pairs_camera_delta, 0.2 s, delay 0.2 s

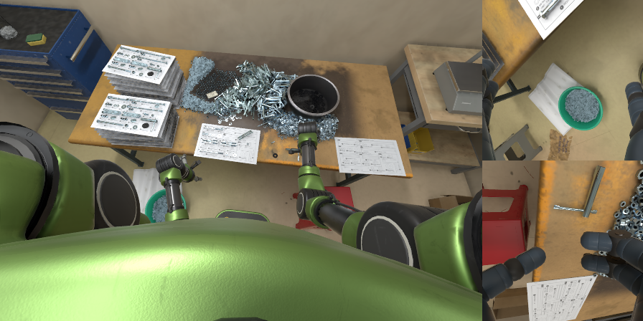R 339 -34 990, 17 13 98, -17 -97 16, 31, tips 0 -24 128, 12 24 130, -12 24 130. L -260 41 942, -7 -15 99, 58 80 16, 126, tips 0 75 145, 12 -74 147, -12 -74 147. Camera 1805, 0 -36 -93

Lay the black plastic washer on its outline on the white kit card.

R: position x=-18 y=+2 z=+6 rotation rx=+0.3 ry=-1.0 rz=-20.4 grip=+3 thumb thumb_x=+0 thumb_y=-2 thumb_z=+1 index index_x=+0 index_y=+1 index_z=+1 middle middle_x=+0 middle_y=+1 middle_z=+1 | L: position x=-1 y=+1 z=+0 rotation rx=-0.1 ry=-0.5 rz=+0.2
